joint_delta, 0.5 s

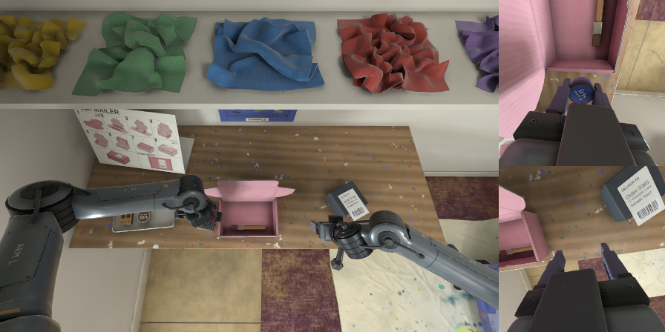R joints 10 64 -51 129 -56 -55 122, 288 -264 180, 27 0 -96, 1 -100 0, 70. L joints 58 35 -102 108 -66 -38 59, 321 138 129, 7 0 -100, -98 16 -6, 44. Torso joints 729. Base. Camera 216 0 936, 36 0 -93, 0 -100 0

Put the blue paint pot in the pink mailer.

R500500500500501501500500 L481250529330420493678490 B500500500
